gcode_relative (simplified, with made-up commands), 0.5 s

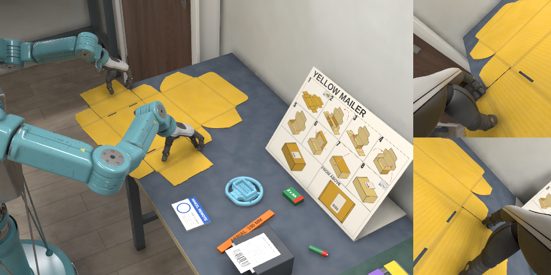R 600 -198 17, -4 0 -100, 100 3 -4, 96, tips 15 -12 123, 21 105 124, 4 106 125. L 561 203 17, -8 -1 -100, -99 -15 8, 48, tips 15 -17 124, 21 -81 125, 4 -80 125. Base. Camera 41 -1358 1214, 37 65 -66, 87 -49 0

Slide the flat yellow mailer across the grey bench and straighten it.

T1 G91 G1 X-66.8 Y-1.7 Z0.1 A0.0 B0.6 C-0.6 S96.0
T1 M100 (middle) 1.0 0.4 -0.6
T2 G91 G1 X-19.6 Y8.6 Z0.0 A-0.2 B-0.3 C-6.5 S51.9
